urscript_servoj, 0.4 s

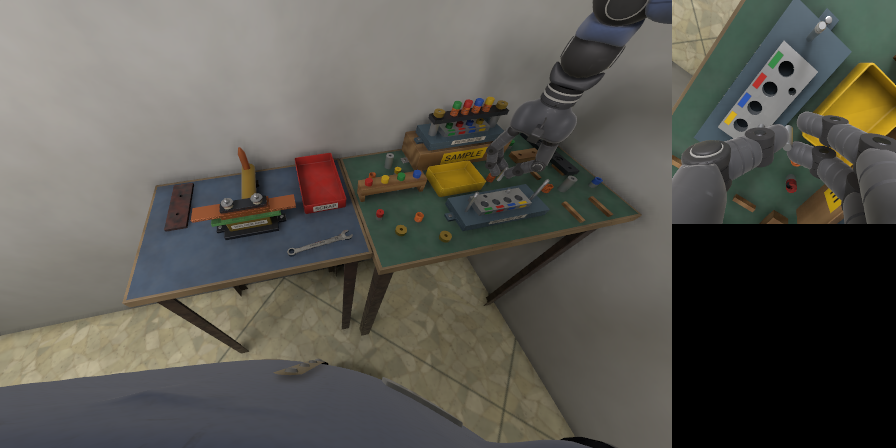R joints 124 43 -123 112 -73 19 91, 718 -274 119, 1 -1 -100, 44 90 0, 2, tips 0 -7 175, 15 22 178, -15 14 174. Torso joints 548. Base. Camera 127 14 555, 57 16 -80, 27 -96 -1
servoj([2.1667, 0.7419, -2.1455, 1.9543, -1.2761, 0.3233, 1.5885])
rq_move(251)
set_thumb([0.000, -0.007, 0.175])
set_index([0.015, 0.022, 0.178])
set_middle([-0.015, 0.014, 0.174])
set_torso([0.548])
set_base([0.000, 0.000, 0.0000])

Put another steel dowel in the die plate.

servoj([2.1386, 0.7444, -2.1277, 2.0433, -1.2561, 0.2812, 1.7063])
rq_move(255)
set_thumb([0.000, 0.009, 0.167])
set_middle([-0.015, -0.005, 0.166])
set_base([0.000, 0.000, -0.0002])
